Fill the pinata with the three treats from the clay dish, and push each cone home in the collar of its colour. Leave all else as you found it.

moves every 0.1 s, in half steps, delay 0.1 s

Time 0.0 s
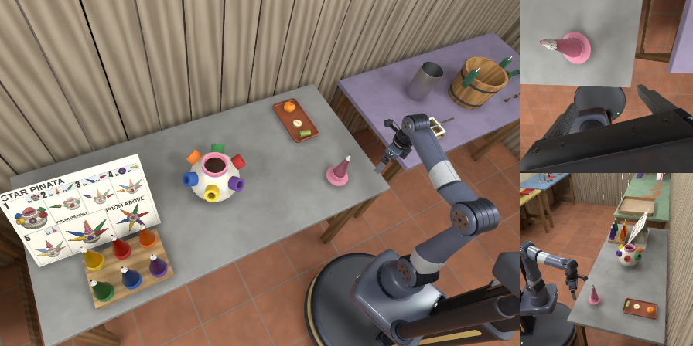C559 R654771431500600500570500572110e676709350

hold
E510504
E535514
E569527
E599539
E616546
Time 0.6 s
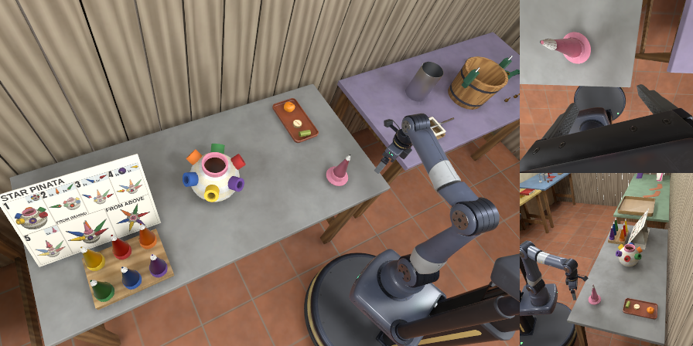C559 R654771431500600500570500572110e676709350

E615546
E597538
E564525
hold
hold
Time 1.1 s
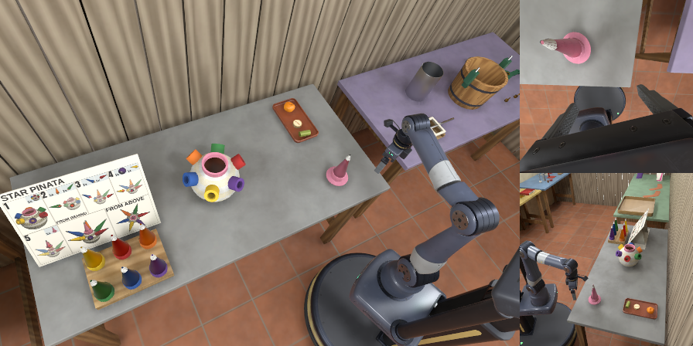C559 R654771431500600500570500572110e676709350

hold
hold
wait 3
R500496500
R500488500e500488500
R500478500e500474500
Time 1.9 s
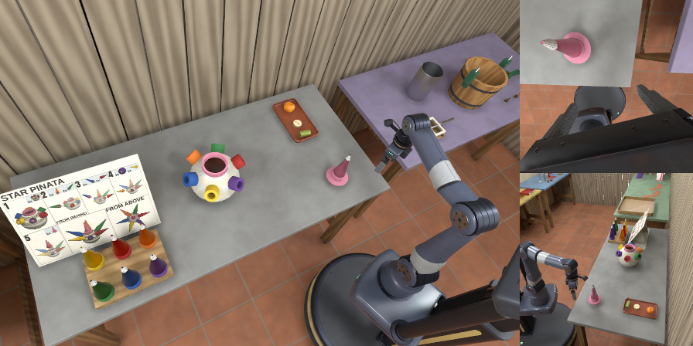C559 R654769431500600500570500572110e676708350

R500468500e500464500
R500460500e500460500
R500452500e500458500
R500450500e500458500
R501456499e500458500
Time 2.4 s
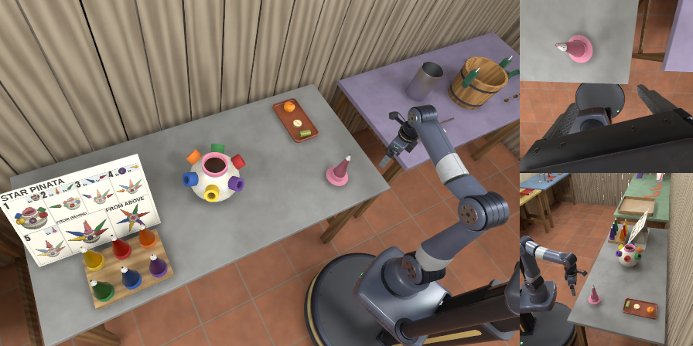C559 R653757431500600500570500572110e676698350

R501462499e500458500
R500462500e500458500
R500460500e500460500
R500458500e500460500
R500462500e500460500
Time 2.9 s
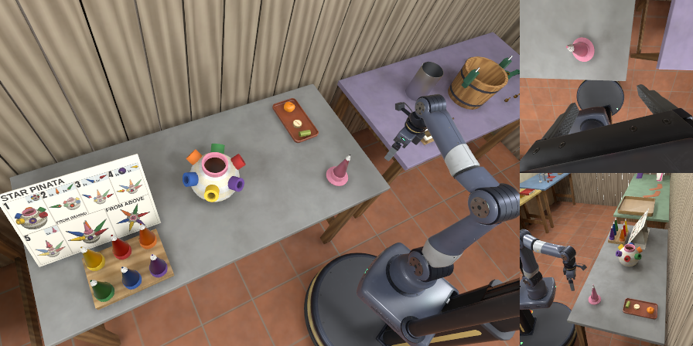C559 R653746431500600500570500572110e676686350

R500462500e500460500
R500460500e500460500
R500462500e500460500
R501464499e500460500
R501462499e500460500
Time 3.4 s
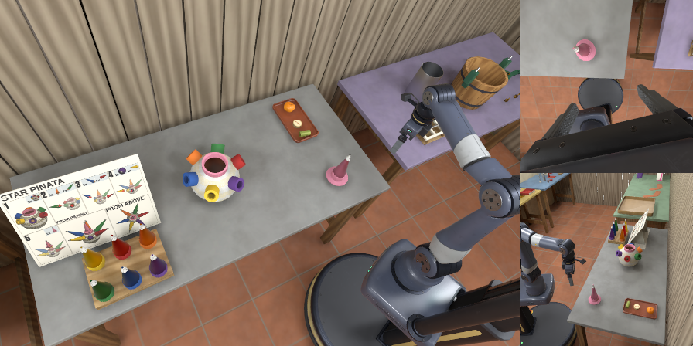C559 R653735431500600500570500572110e676675350

R500460500e500460500
R500460500e500460500
R500462500e500460500
R500462500e500460500
R500462500e500460500
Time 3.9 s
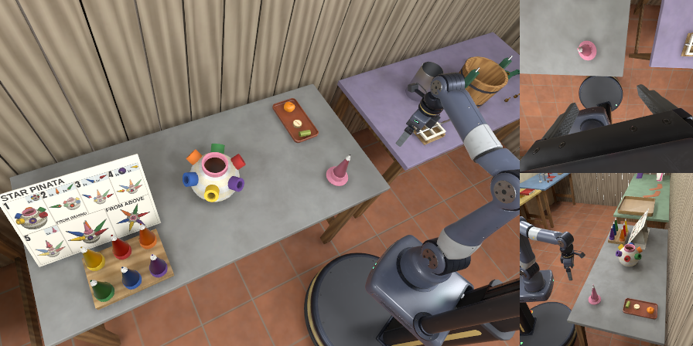C559 R653724431500600500570500572110e676664350

R500468500e500460500
R500478500e500462500
R500488500e500478500
hold
hold
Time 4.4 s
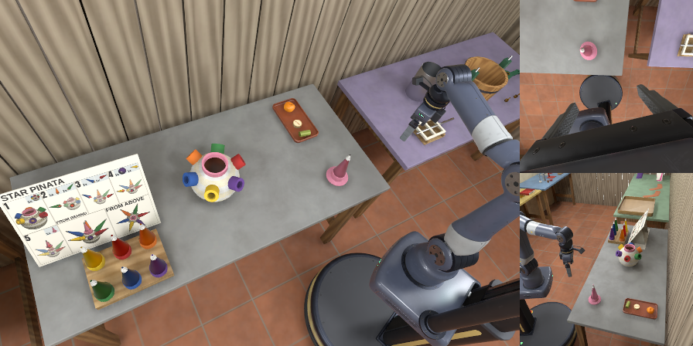C559 R653718431500600500570500572110e676656350

hold
hold
B501501499
B504506497
R500500500 B510514493
B515522488
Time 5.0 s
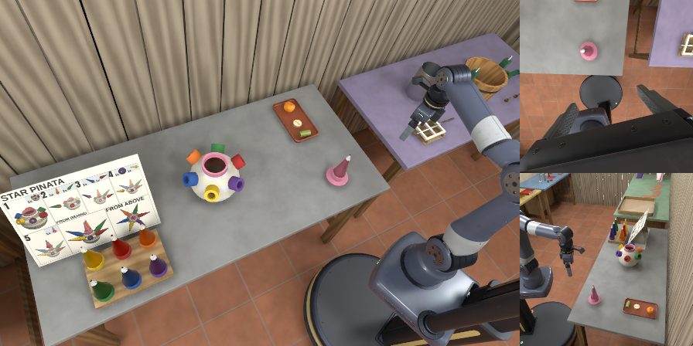C559 R651718431500600500570500571110e673657349

B520529484
B524535481
B529541478
B532545475
B536549473
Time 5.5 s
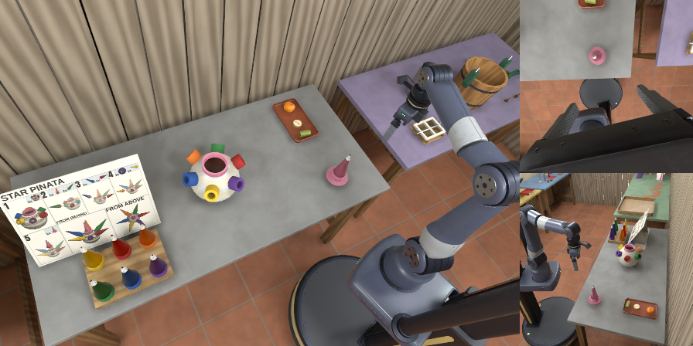C559 R635718429500600500576500565110e651657346

B538552471
B539554470
B540556469
B540556469
B539554470
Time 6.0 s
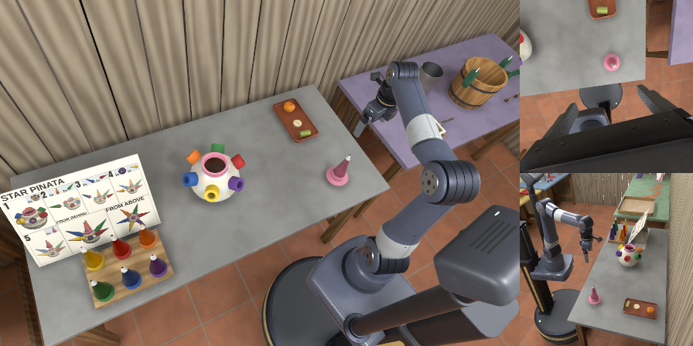C559 R610718430500600500583500556110e616657345

B537551472
B534548474
B531543476
B527538479
B523533482
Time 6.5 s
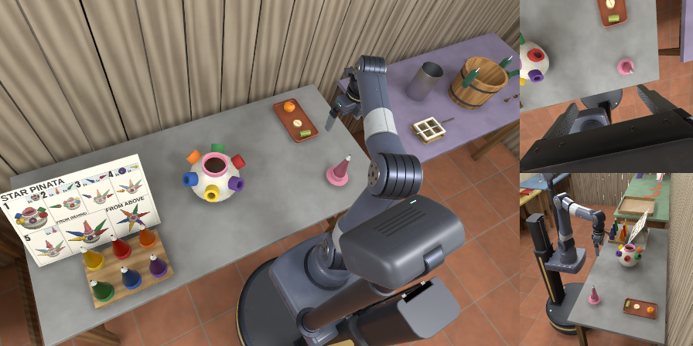C559 R590718432500600500588500548110e588657347

B518526486
B514520489
B508512494
hold
hold
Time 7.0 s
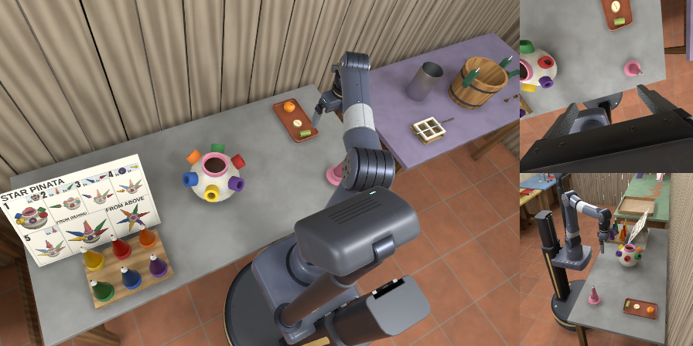C559 R582718433500600500589500545110e578657349

hold
hold
R501520521500504500460
R500542545502508501460
R498562564504510502460
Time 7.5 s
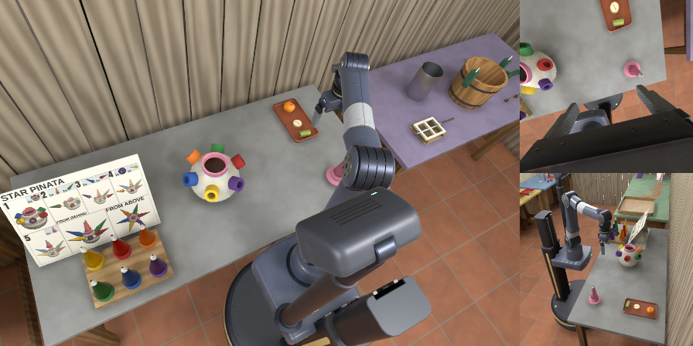C559 R583723438500600500591500542099e578657354

R498574578504512502465
R498584587505514503500
R498584587508514502500
R498582587508514502500
R499584589508516502500
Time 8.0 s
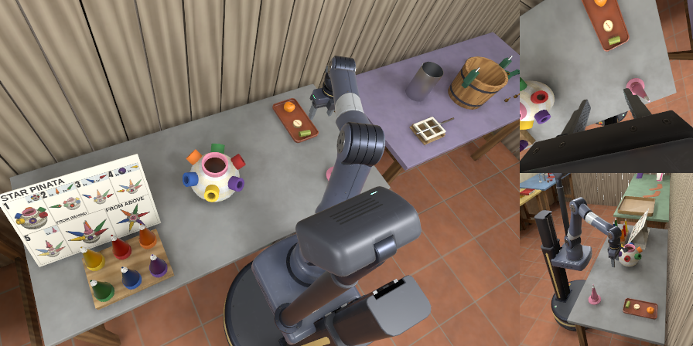C559 R582744461498600505595500531064e579665376

R500586588511516501500
R499586585513514502500
R497590584513512502500
R498592582513512502500
R499592576513512502500
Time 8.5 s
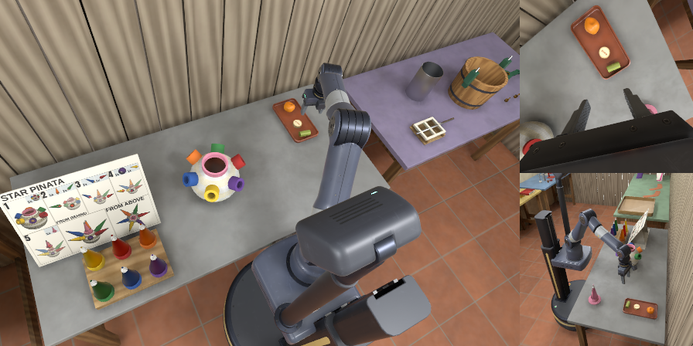C559 R582769484498599514598500518064e580679397

R497596571510510503500
R497600559508508502500
R499598546506506501500
R498578530
R498556517
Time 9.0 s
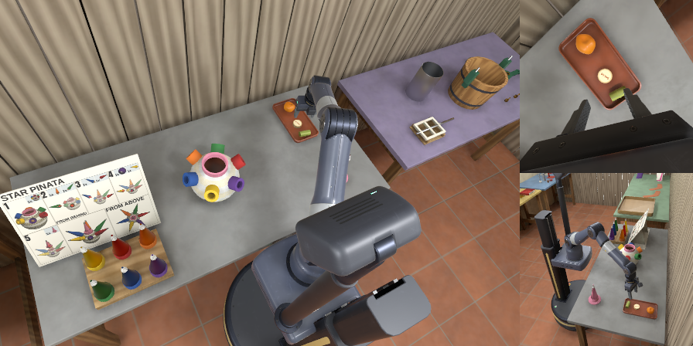C559 R582794499498598520599500511064e580697412

R499526506
R500508500
hold
hold
hold
R499514511502500501494
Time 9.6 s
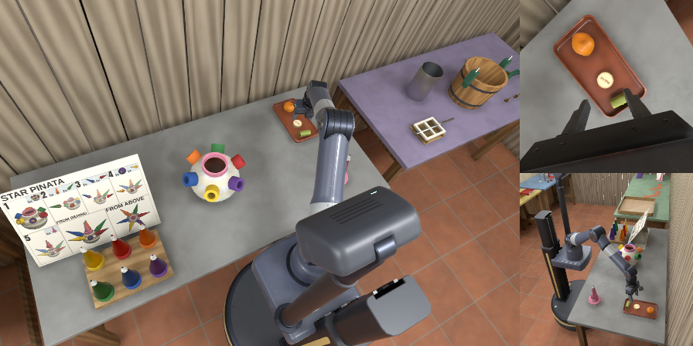C559 R582798499498598520599500511064e580699413

R498528521
R499540524
R498544521501502498500
R498548517
R498546513502500501500
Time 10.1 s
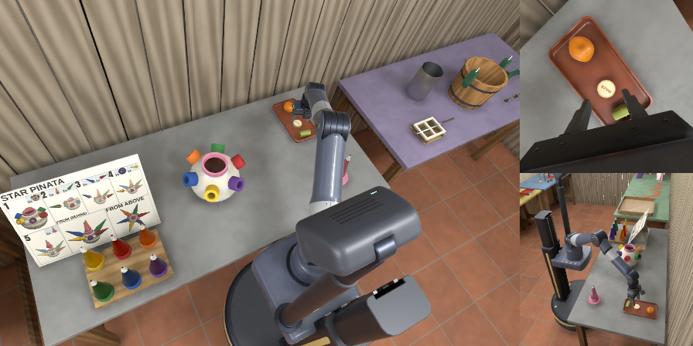C559 R581807505498598521599500510058e579710419

R500540509
R501532507
R500524504
R499516502
R500510500
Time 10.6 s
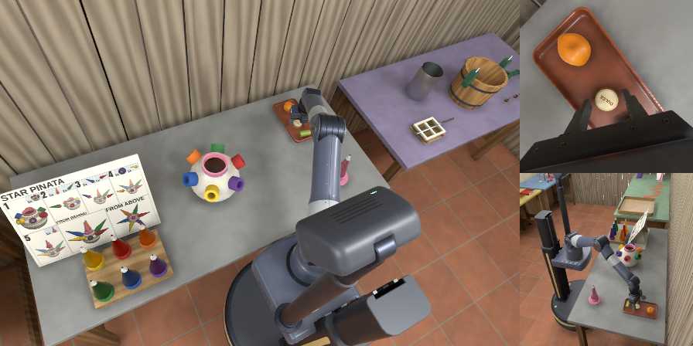C559 R581816507498598521599500510058e580716422

hold
hold
hold
R500500500500500500477
hold
hold
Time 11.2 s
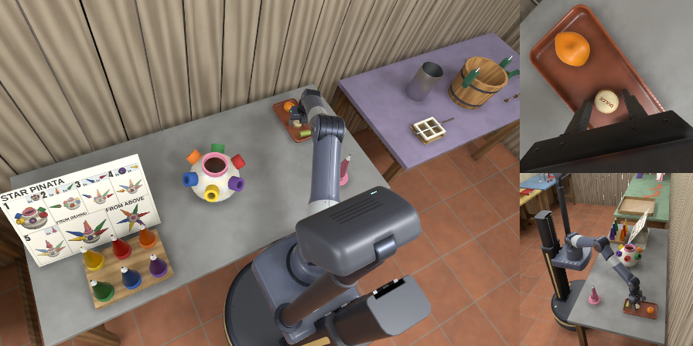C559 R581817507498598521599500510048e580717422

hold
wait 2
R501498498500500500493
R501498498500500500504
hold
hold
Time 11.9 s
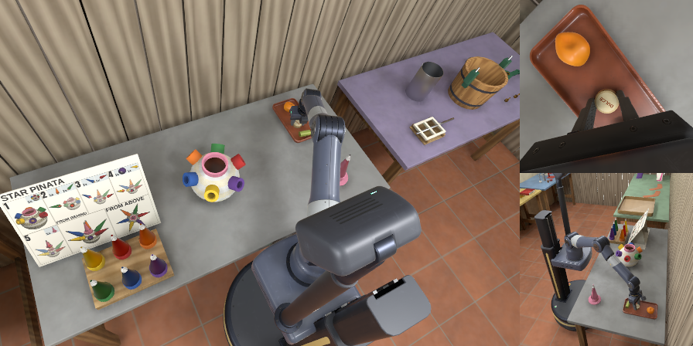C559 R581817507498598521599500510040e580716422

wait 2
R498474499
R497444496
R490418488498494499500
R478408477496488498500
R458404458493476496500
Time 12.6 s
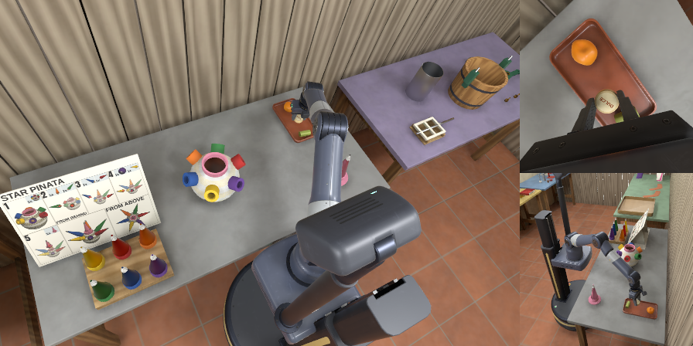C559 R579800505497598520599500515040e578705417

R441412440489466495500
R427422429488460494500
R421430421488456494500
R420438419489454495500
R420442416489454495500
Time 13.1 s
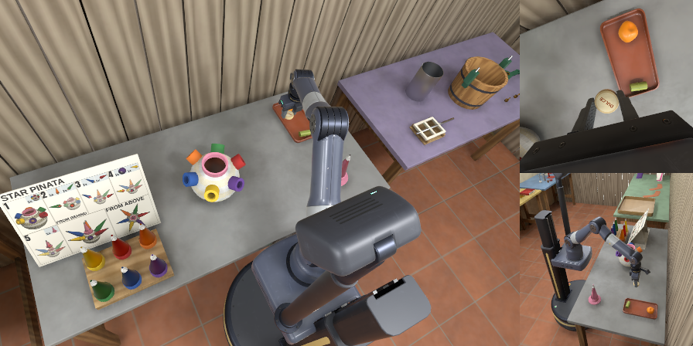C559 R559779486497599510586497551040e569686403

R420446416491452495500
R416446414491450495500
R416450414493452496500
R416452414493452496500
R416452414495450497500
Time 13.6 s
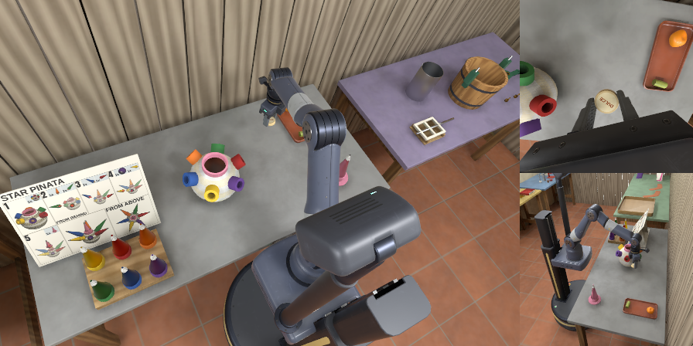C559 R536764463499600502555498584040e560673387

R416452414496448498500
R416454414496448498500
R416458414496448498500
R414464413498446499500
R413472410499446502500
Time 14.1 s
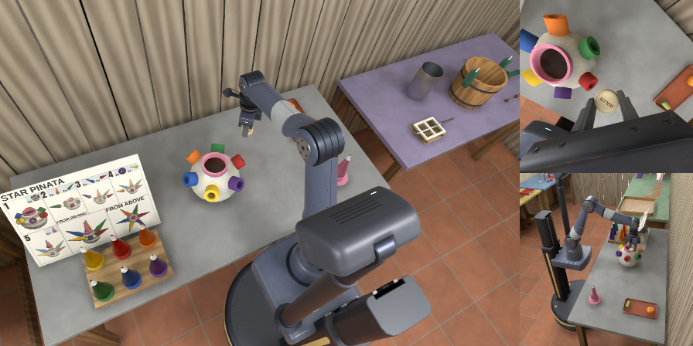C559 R513752439501600501507499600040e554666371

R416496414499448502500
R426524421500452500500
R453546451500468500500
R483552480499488502500
R497536496
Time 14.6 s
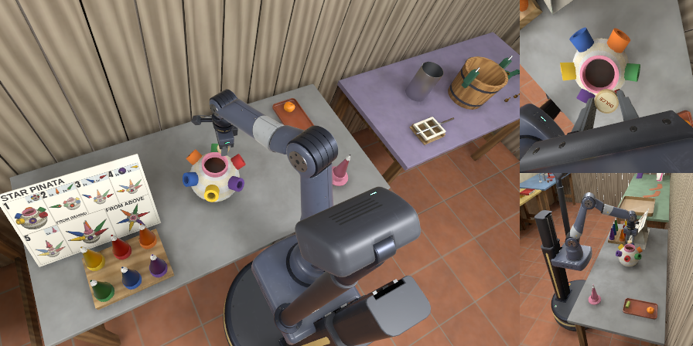C559 R497759423500600501473500596040e549665366

hold
R500502500500500500500
hold
hold
hold
R487516491
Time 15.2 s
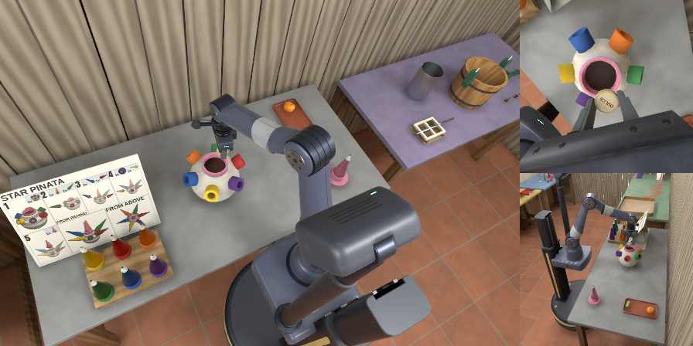C559 R497760423500600500473500596040e548666366

R475532483
R473544482
R478550486
R486552493
R496550498
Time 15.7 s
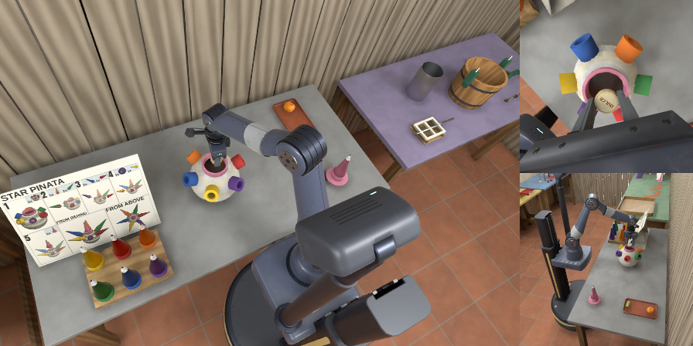C559 R491771420500600500473500596040e542669369

R500542500
R502534501
R502522501
R503516499
R501508498
